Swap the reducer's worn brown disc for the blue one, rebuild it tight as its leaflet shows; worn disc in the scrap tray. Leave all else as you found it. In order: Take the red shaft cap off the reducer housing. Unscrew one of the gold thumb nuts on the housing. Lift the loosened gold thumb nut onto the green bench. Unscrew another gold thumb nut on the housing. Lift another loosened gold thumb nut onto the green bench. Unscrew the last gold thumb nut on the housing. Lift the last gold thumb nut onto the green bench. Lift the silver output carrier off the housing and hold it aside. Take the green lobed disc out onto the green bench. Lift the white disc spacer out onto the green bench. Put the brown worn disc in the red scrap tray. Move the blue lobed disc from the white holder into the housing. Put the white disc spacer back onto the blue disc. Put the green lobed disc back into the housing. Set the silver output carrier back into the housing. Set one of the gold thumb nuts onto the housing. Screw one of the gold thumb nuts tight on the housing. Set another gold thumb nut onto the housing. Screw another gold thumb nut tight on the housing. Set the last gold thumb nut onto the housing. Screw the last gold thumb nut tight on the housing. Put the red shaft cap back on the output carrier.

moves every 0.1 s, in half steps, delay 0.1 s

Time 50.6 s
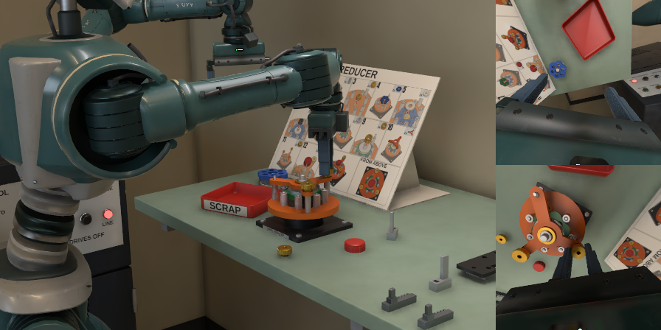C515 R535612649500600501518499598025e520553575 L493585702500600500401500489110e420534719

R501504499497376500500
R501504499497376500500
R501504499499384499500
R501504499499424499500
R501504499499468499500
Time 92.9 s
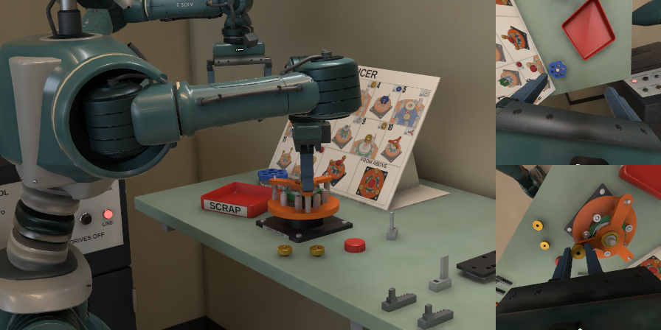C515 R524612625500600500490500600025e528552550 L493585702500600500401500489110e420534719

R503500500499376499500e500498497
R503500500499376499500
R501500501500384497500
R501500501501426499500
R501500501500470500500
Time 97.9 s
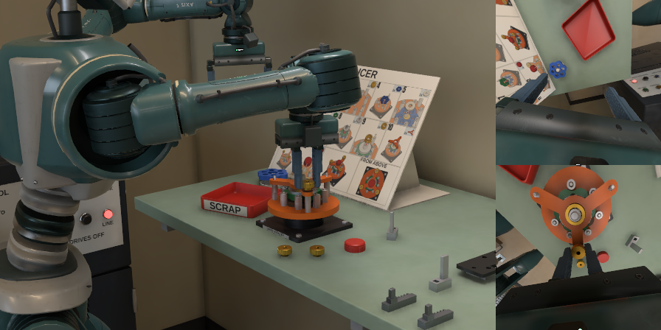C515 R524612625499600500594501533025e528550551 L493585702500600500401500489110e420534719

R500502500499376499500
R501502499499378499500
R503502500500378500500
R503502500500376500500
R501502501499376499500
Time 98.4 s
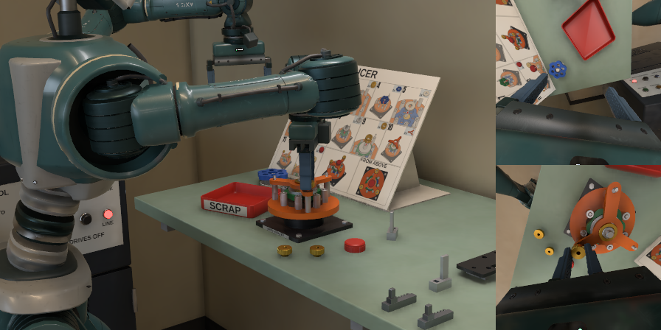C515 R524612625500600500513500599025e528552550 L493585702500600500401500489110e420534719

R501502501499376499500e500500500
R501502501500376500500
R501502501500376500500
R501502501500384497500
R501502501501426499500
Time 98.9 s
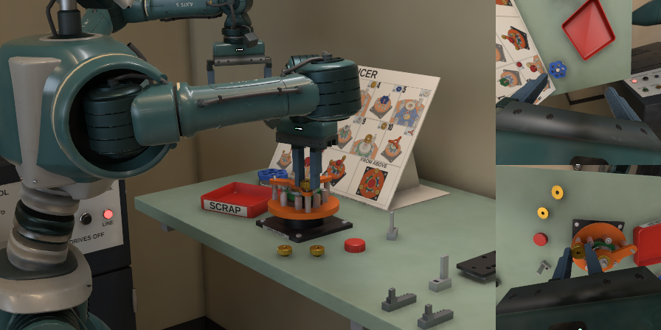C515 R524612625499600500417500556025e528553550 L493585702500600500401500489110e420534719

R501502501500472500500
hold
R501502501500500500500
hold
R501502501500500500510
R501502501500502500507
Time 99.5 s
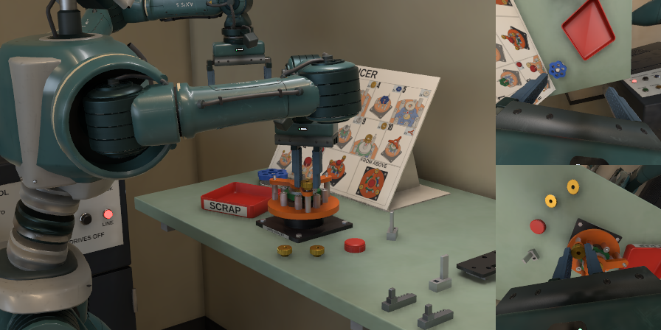C515 R524612625500600500407500536025e528553550 L493585702500600500401500489110e420534719

R500500500500510500500
R500500500500552500500
R500500500500596500500
R500500500500618500500
R500498500500622500500e499488501
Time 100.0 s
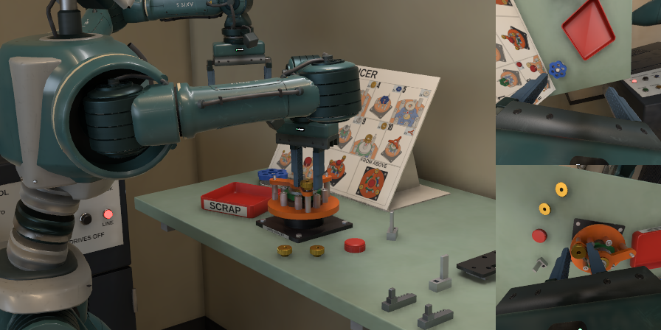C515 R524612625500600500424500566032e528553550 L494585702500600500401500489110e420534719

R499498499501624501500
R500500500503624500500
R500502500500624500500
R500500500500624500500
R499500501501624501500e499488501
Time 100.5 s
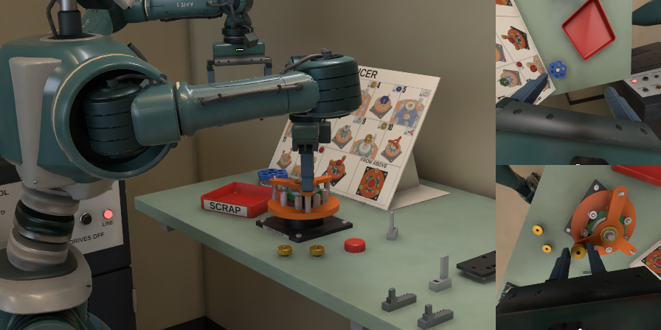C515 R524612625500600500525500597032e528552550 L494585702500600500401500489110e420534719

R500500500501622501500
R500500500500622500500
R500500500500624500500
R500500500501624501500
R500500500501624501500
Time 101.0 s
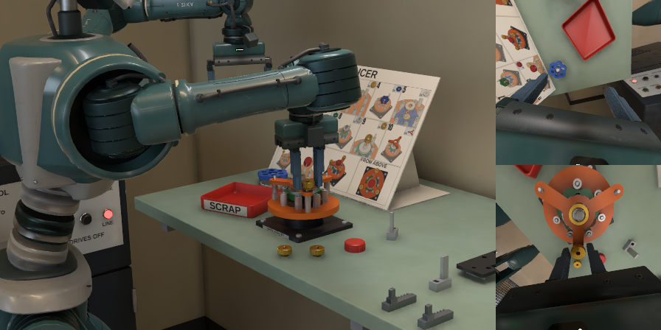C515 R524612625500600500598500521032e528549551 L494585702500600500401500489110e420534719

R500500500500624500500
R500500500500622500500e497484503
R500498500500622500500
R500498500500624500500
R500500500501624501500
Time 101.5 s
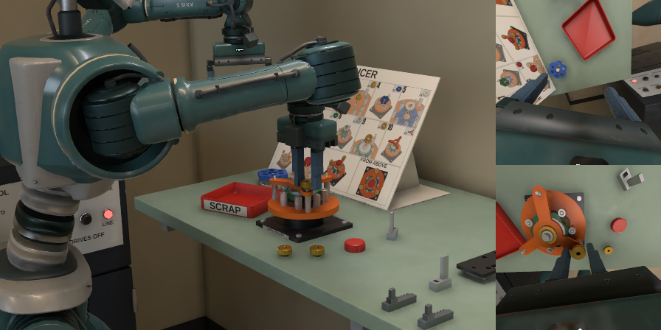C515 R524612625500600500562500422032e528546551 L494585702500600500401500489110e420534719

R500500500503624500500
R499500499500624500500
R500500500500622500500
R500500500501622501500e496482504
R500500500501616501487
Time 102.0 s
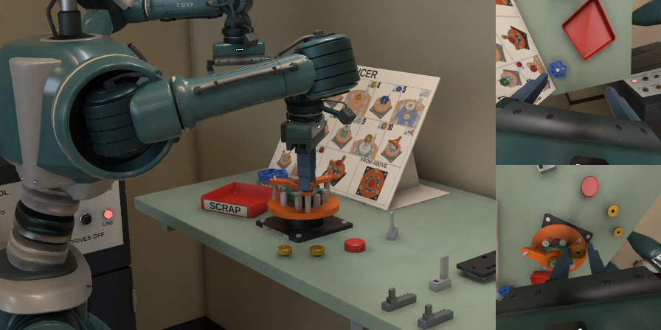C515 R524612625500600500457500410032e527544551 L494585702500600500401500489110e420534719

R500500500500574500500
R500500500500520500500
R500500500500454500500
R500500500500404500500
R500500500499380499492
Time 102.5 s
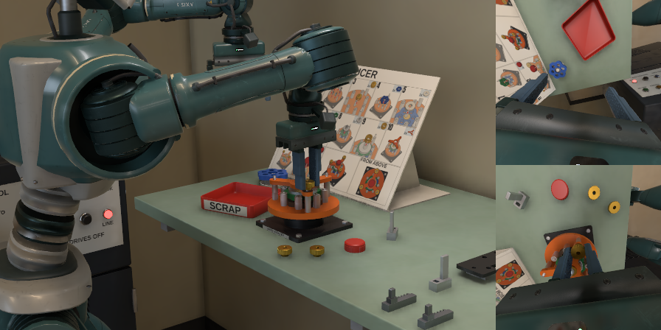C515 R524612625500600500425500434025e527542552 L494585702500600500401500489110e420534719

R500500500499378499500
R500500500499378499500
R500500500499376499500
R500500500499376499500
R500500500499376499500
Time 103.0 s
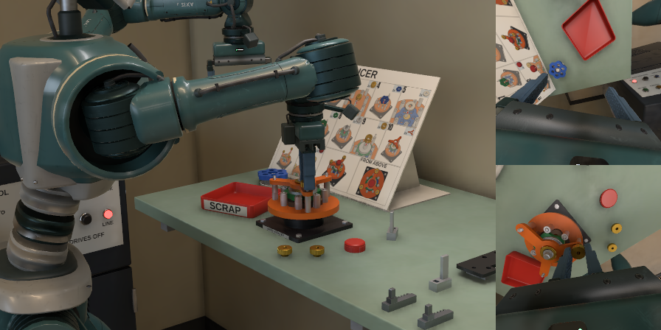C515 R524612625500600500523500403025e528546551 L494585702500600500401500489110e420534719

R500500500499376499500
R500500500499376499500e500502503
R500500500499376499500
R500500500499378499500
R500500500499378499500
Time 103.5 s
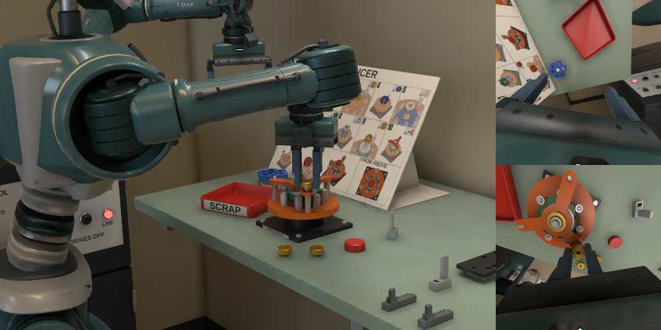C515 R524612625499600500598501478025e528548551 L494585702500600500401500489110e420534719

R500500500500376497500
R500500500500376497500
R501500501500376497500
R501500501499376499500
R501500501499376499500
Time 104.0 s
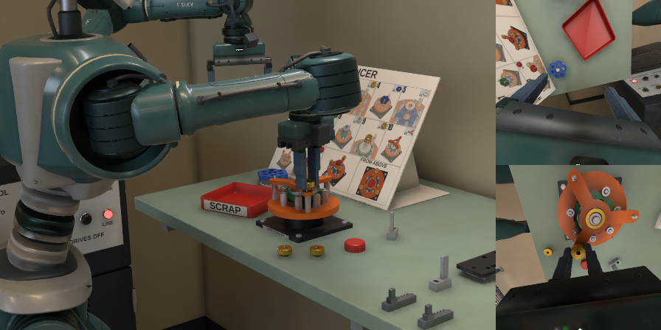C515 R524612625500600500563500578025e528551550 L494585702500600500401500489110e420534719

R501500501500376500500
R501500501500376500500e500498497
R500500500500376500500
R500500500500378497500
R500500500499378499500
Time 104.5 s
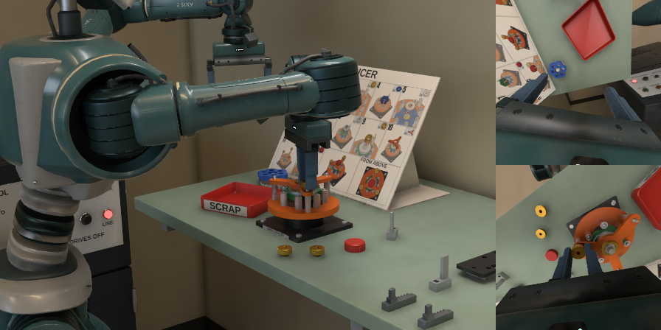C515 R524612625500600500458500591025e528552550 L493585702500600500401500489110e420534719

R501500501500384500500
R501496501500426500500
R501494501
R500494500500494500500
hold
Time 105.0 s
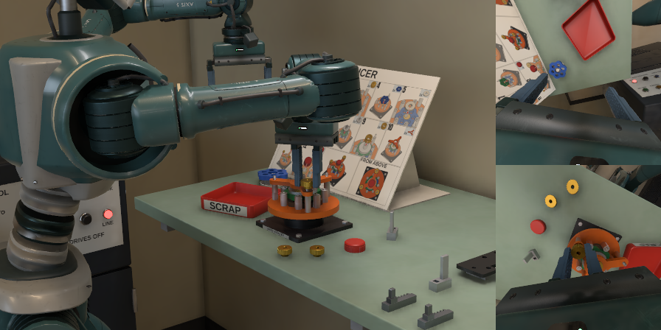C515 R524611625500600500407500536025e528553550 L494585702500600500401500489110e420534719

hold
hold
R503482494500504500500
R508466483500506500500
R518468453500510500500
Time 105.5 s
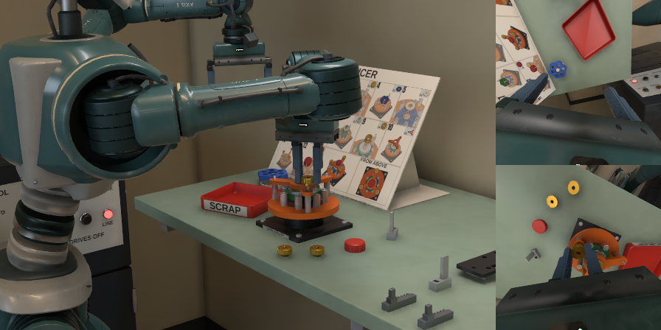C515 R524609624500600500407500537025e528552550 L494585702500600500401500489110e420534719

R529482422500516500500
R537492407500520500500
R538498402500520500500
R536504404499518501500
R536512407499518501500e484502411
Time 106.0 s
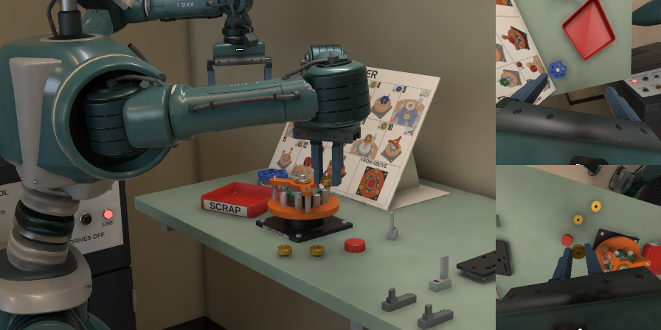C515 R533605603500600501414500550025e529551531 L494585702500600500401500489110e420534719

R531536421500520500500
R524564439499520499500
R511588466497518500500
R504598487500518500500
R501592499500518500500
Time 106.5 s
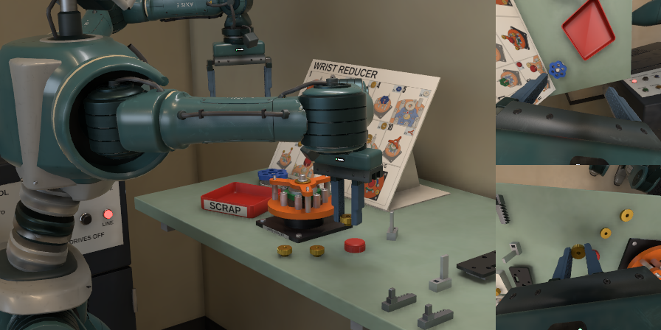C515 R538620588500600500423500564025e526556515 L494585702500600500401500489110e420534719

R500578500500514500500
R500556500500508500500
R500536500
R500518500
hold
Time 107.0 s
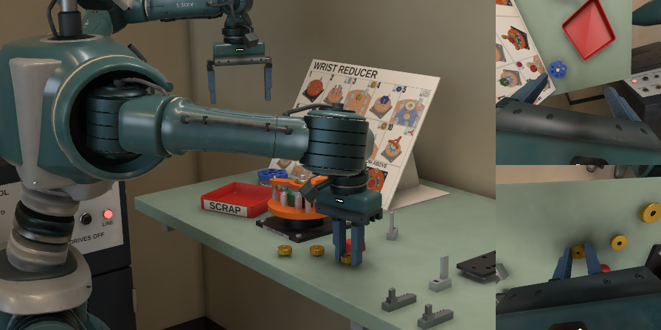C515 R539636588499600500429500571025e526564516 L494585702500600500401500489110e420534719

hold
hold
R500504500500500500511
hold
hold
hold
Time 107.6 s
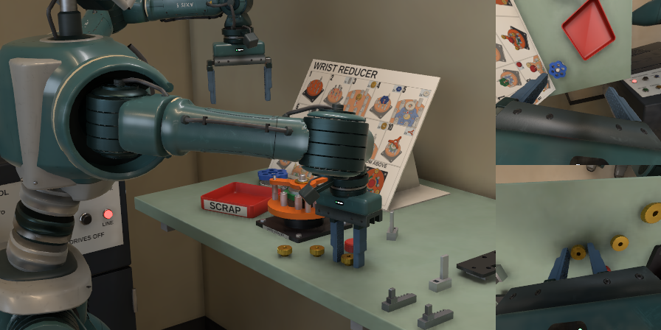C515 R539637588500600500429500571036e526565516 L494585702500600500401500489110e420534719

R500486500
R500462500500502500500
R500434500500506500500
R500408500500512500500e500456492
R499394510500516500500e500450500
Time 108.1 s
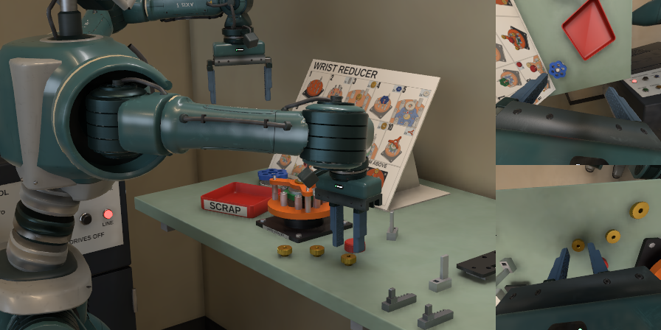C515 R539627588500600500431500573036e526562515 L494585702500600500401500489110e420534719

R493392527500518500500e504450518
R483412551500518500489e510460544
R476436578500518500500e514466571
R469466596500518500500e516480592
R468486606500518500500e512488605
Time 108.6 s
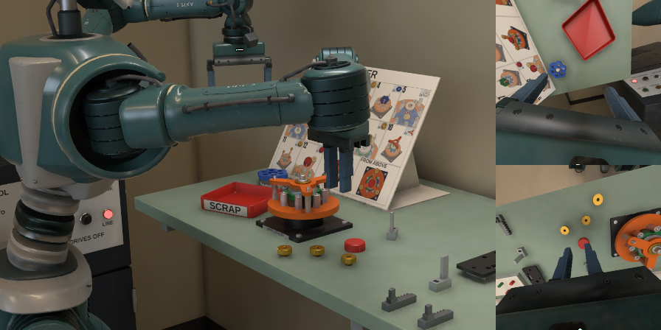C515 R535605600500600500444500583025e527550523 L493585702500600500401500489110e420534719

R468498609500516500500e505492606
R468500609500516500500
R466502608500518500500
R466506608503518500500
R471512592503514500500
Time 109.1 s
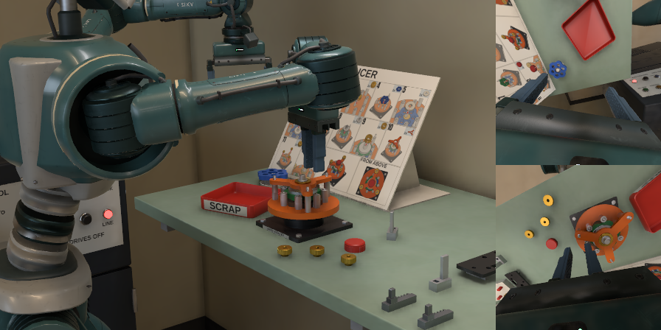C515 R526604628500600499458501591025e528548551 L494585702500600500401500489110e420534719

R480518565501510499500
R490520535501506499500
hold
hold
R500500500500500500500
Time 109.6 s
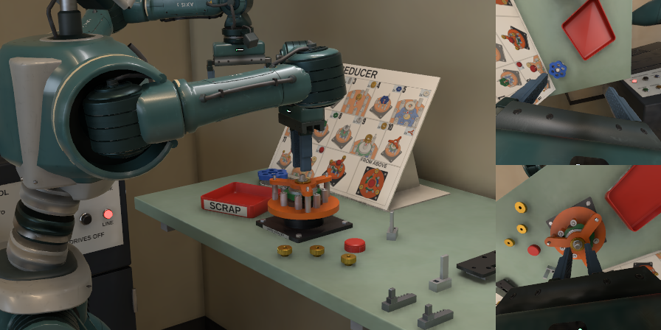C515 R522607640500600500464500593025e524551565 L494585702500600500401500489110e420534719

R500500500
hold
hold
hold
R503502500
R503504500
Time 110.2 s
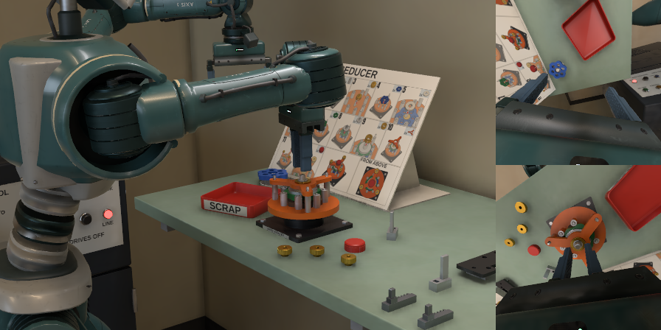C515 R522607640500600500464500593025e524551565 L494585702500600500401500489110e420534719

R501512499
R500518500
R500522500
R500520500
R500512500
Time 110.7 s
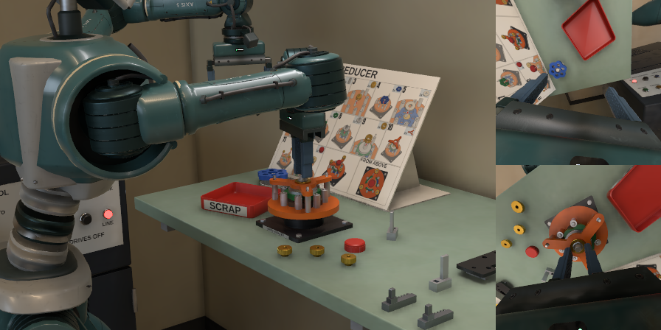C515 R523611640500600500464500593025e525552565 L494585702500600500401500489110e420534719

hold
hold
R500500500500500500476
hold
hold
hold
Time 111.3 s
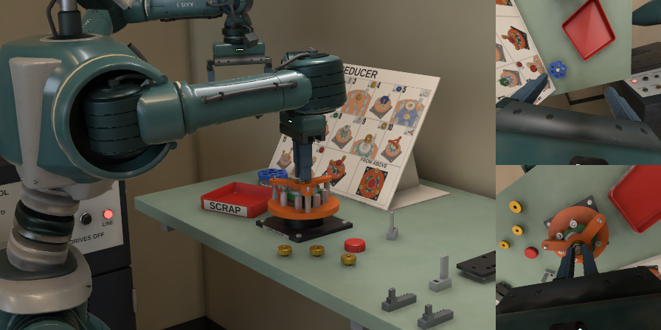C515 R523612640500600500464500593012e525553565 L494585702500600500401500489110e420534719

hold
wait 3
R500488500
R500476500
R500466500
R500462500
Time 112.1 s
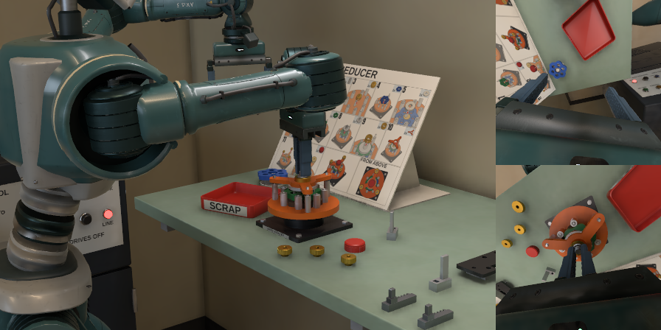C515 R523609640500600500464500593011e525552565 L494585702500600500401500489110e420534719

R500464500
R500466500
R499466501
R500466497 L501500496500500500470
R508470475 L510506479
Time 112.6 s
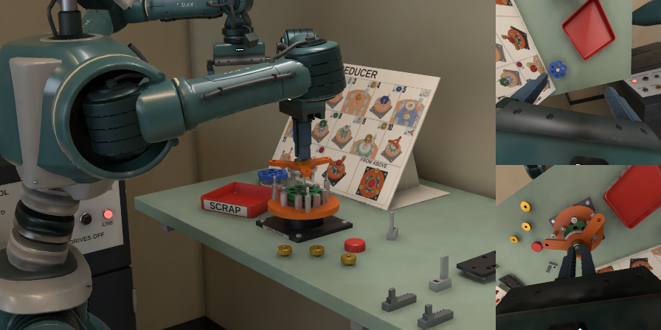C515 R523601640500600500464500593011e524548565 L494585702500600500401500489108e420534719

R517476449 L521516456
R521484428 L534524429500498500500
R522492418 L542530412
R525496415 L545534404e573480471
R527498414 L546534402499498499500e578480464
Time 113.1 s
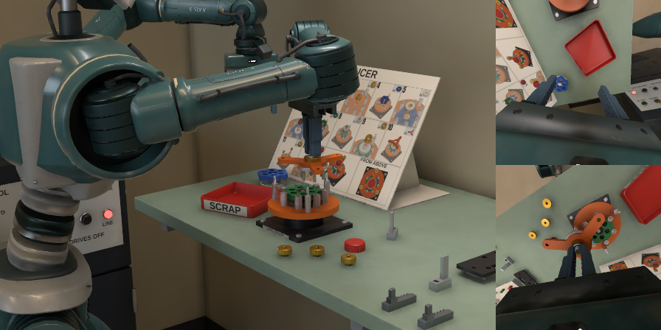C515 R527597624501600500464500593011e527546552 L501591686500600500401500489080e430532716

R525498412 L546532402
R524498414e498498417 L546534402500498500500
R525496415e493496417 L548532404500498500500
R525498415 L546534402
R525498415 L546536405499498499500
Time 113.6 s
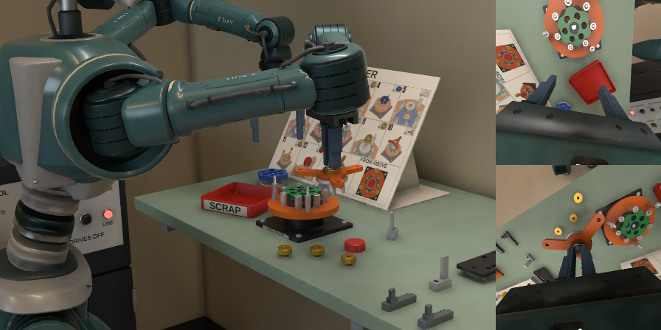C515 R534596602501600500464500593011e528546529 L514600660499600500401499487080e452529705

R525498415 L544538411
R527498414 L532538433
R524498416 L520534458
R518498431 L508520483
R514498449
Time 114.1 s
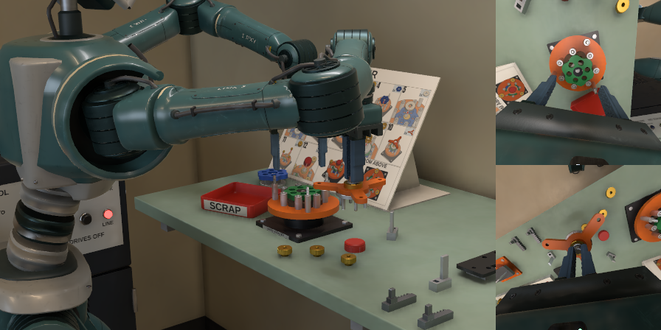C515 R541597580500600500464500593011e523548509 L522609642500600500401499486080e468533692

R508498475
L500500500
hold
R500498500
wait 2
L501502501
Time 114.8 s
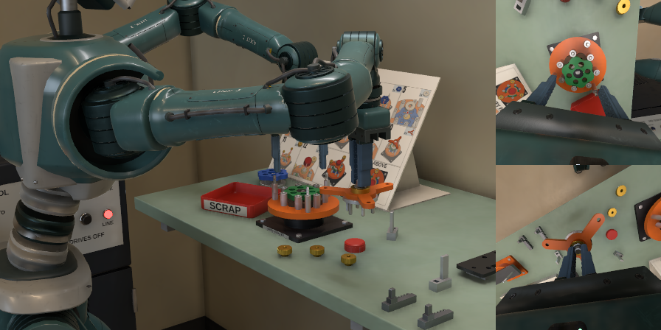C515 R542597575500600500464500593011e521549504 L522610642500600500401500486080e468534691

L503506503
L503518503e504502496
L501530501
L500538500
L499540501
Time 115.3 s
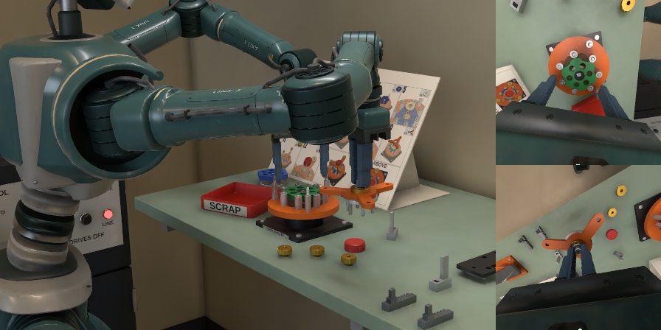C515 R542597575500600500464500593011e520549504 L522614643500600500401500486080e469535691

L499538501
L500532500
L500520500
hold
L500500500
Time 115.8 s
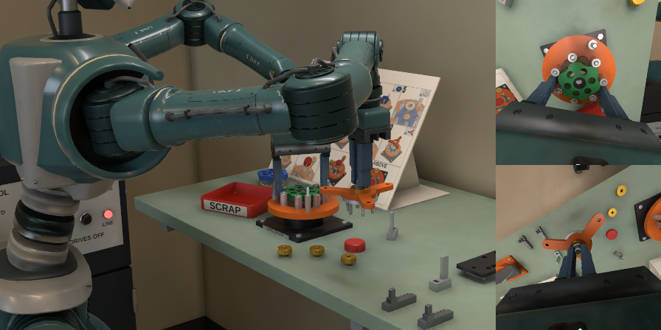C515 R542597575500600500464500593011e520549504 L522622643500600500401500486080e471539691

L500500500500500500488
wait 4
L500500500500500500491
hold
hold
L500486500
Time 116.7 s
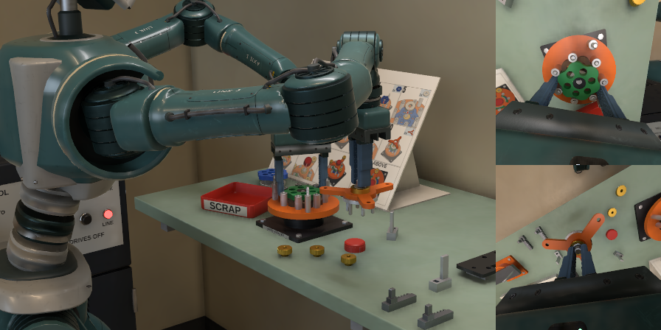C515 R542597575500600500464500593011e521549504 L522622643500600500401500486074e471539691

L500472500
L500462500
L497462500
L494462506
L487464516
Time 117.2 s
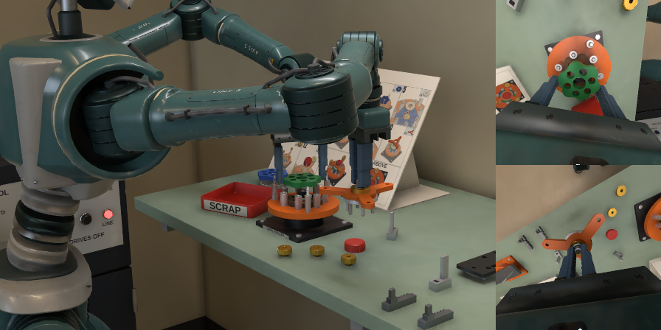C515 R542597575500600500464500593011e521549504 L522614643500600500401500486074e469536691

L468474538
L446484562e441482554
L432492579
L428496584
L428500584
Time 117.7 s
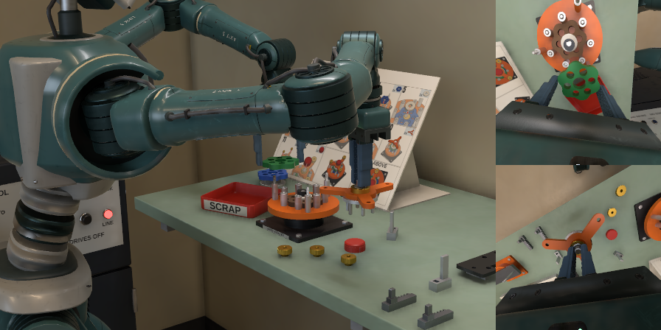C515 R542597575500600500464500593011e520549504 L511609657500600500401500486074e457532702

L431500584
L430500585e404508548
L428500584
L430500582
L430500582
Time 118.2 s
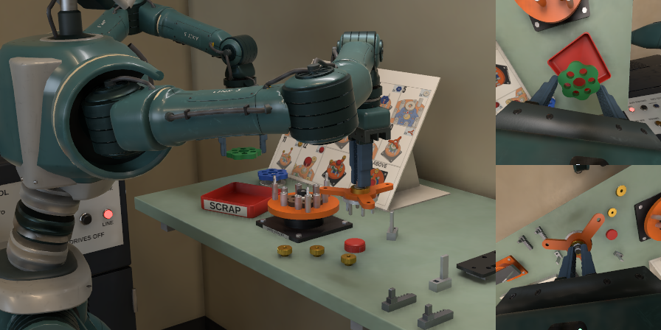C515 R542597575500600500464500593011e520549504 L492609679500600500401500486074e432535716

L430502585e390556529
L430508585e394560519
L434526581
L442544572
L455570557
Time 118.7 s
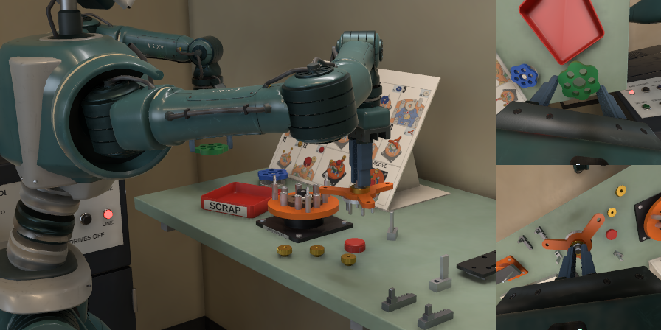C515 R542597575500600500464500593011e520549504 L474612700500600500401500486074e405548722

L469590540
L483594520e490528501
Re499494499 L496584507
L500562500
R500496500 L500540500
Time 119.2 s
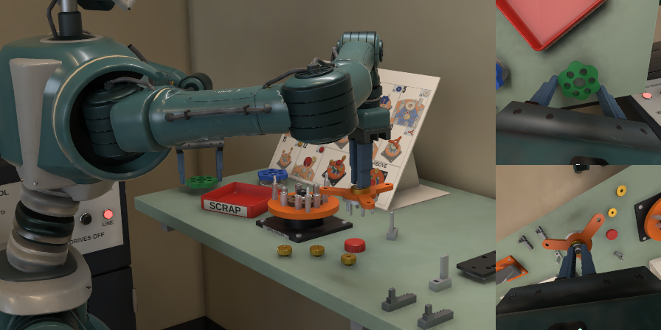C515 R542597575501600500464500593011e520549504 L469634707499600500401499486074e398556722

L500520500
L500506500
hold
hold
L500502500499500499511
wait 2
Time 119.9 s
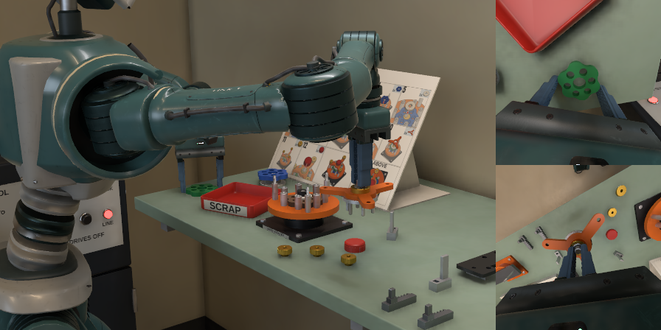C515 R542597575500600500464500593011e520549504 L469638707499600500401499486075e400556722

hold
L500488500
L500468500
L501442499
L503416494
